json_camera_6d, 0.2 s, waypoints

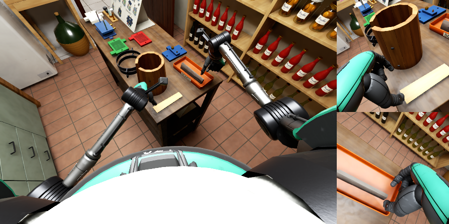R 198 -218 716, -29 51 81, 73 -43 54, 20, tips 15 22 125, 16 71 125, 6 44 74, -10 40 66, -21 39 59. L -77 -68 622, 30 31 90, 46 79 -42, 37, tips 15 -11 124, 15 -83 125, 6 -43 75, -10 -40 66, -21 -40 59. Base. Head -8 62. Camera 1459, 0 -47 -89
{"right": {"position": [0.198, -0.218, 0.716], "rotation": [-0.622, -0.744, 0.243, 0.725, -0.431, 0.536], "gripper": 0.020, "thumb": [0.015, 0.022, 0.125], "index": [0.016, 0.071, 0.125], "middle": [0.006, 0.044, 0.074], "ring": [-0.010, 0.040, 0.066], "little": [-0.021, 0.039, 0.059]}, "left": {"position": [-0.077, -0.068, 0.622], "rotation": [0.840, -0.535, -0.093, 0.455, 0.787, -0.417], "gripper": 0.037, "thumb": [0.015, -0.011, 0.124], "index": [0.015, -0.083, 0.125], "middle": [0.006, -0.043, 0.075], "ring": [-0.010, -0.040, 0.066], "little": [-0.021, -0.040, 0.059]}, "base": [0.000, 0.000, 0.000], "head": [-0.141, 1.081]}

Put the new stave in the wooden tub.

{"right": {"position": [0.198, -0.218, 0.716], "rotation": [-0.622, -0.744, 0.244, 0.725, -0.430, 0.538], "gripper": 0.020, "thumb": [0.015, 0.022, 0.125], "index": [0.015, 0.071, 0.125], "middle": [0.006, 0.044, 0.074], "ring": [-0.010, 0.040, 0.066], "little": [-0.021, 0.040, 0.058]}, "left": {"position": [-0.035, -0.070, 0.642], "rotation": [0.787, -0.614, -0.052, 0.553, 0.740, -0.383], "gripper": 0.037, "thumb": [0.015, -0.011, 0.124], "index": [0.015, -0.083, 0.125], "middle": [0.006, -0.043, 0.075], "ring": [-0.010, -0.040, 0.066], "little": [-0.021, -0.039, 0.060]}, "base": [0.000, 0.000, 0.000], "head": [-0.142, 1.081]}
